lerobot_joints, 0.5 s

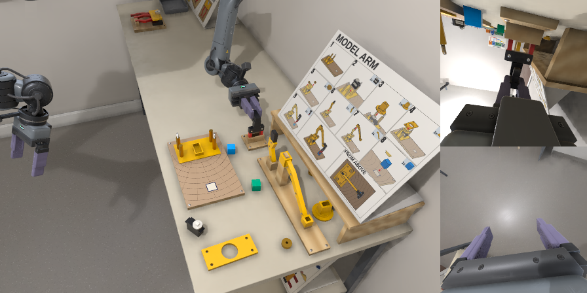R joints -3 46 -57 125 -33 -101 -27, 224 -236 104, 27 -42 -87, -83 -55 0, 94. L joints -35 44 -44 76 77 28 -115, 227 433 112, 100 0 1, 0 100 -1, 17. Torso joints 562. Base. Camera 971 68 793, -66 22 -71, 31 95 1
{"right_j1.pos": -3.0, "right_j2.pos": 45.6, "right_j3.pos": -57.4, "right_j4.pos": 125.1, "right_j5.pos": -32.9, "right_j6.pos": -100.6, "right_j7.pos": -26.9, "right_grip.pos": 100, "left_j1.pos": -35.2, "left_j2.pos": 44.2, "left_j3.pos": -44.5, "left_j4.pos": 76.5, "left_j5.pos": 77.5, "left_j6.pos": 28.3, "left_j7.pos": -114.9, "left_grip.pos": 18, "t1.pos": 562.1, "forward.pos": 0.0, "left.pos": 0.0, "turn_left.pos": 0.0}

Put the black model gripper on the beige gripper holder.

{"right_j1.pos": -3.1, "right_j2.pos": 45.6, "right_j3.pos": -57.3, "right_j4.pos": 125.2, "right_j5.pos": -32.8, "right_j6.pos": -100.6, "right_j7.pos": -27.0, "right_grip.pos": 100, "left_j1.pos": -35.1, "left_j2.pos": 43.9, "left_j3.pos": -44.4, "left_j4.pos": 75.9, "left_j5.pos": 77.4, "left_j6.pos": 28.5, "left_j7.pos": -114.7, "left_grip.pos": 31, "t1.pos": 561.7, "forward.pos": 0.0, "left.pos": 0.0, "turn_left.pos": 0.0}
